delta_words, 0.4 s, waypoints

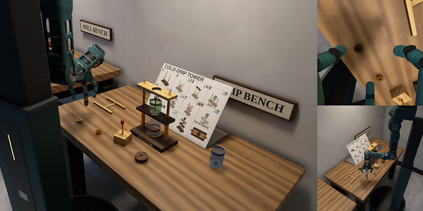R -329 561 1140, 0 100 0, 99 0 -17, 93, tips 0 -55 153, 47 27 152, -47 27 152. Base. Camera 687, 3 45 89, 100 -6 0

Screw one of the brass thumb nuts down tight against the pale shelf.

R left 31 down 67 near 26 ccw 17 open 1t500500500i500501500m500500500 B500500500
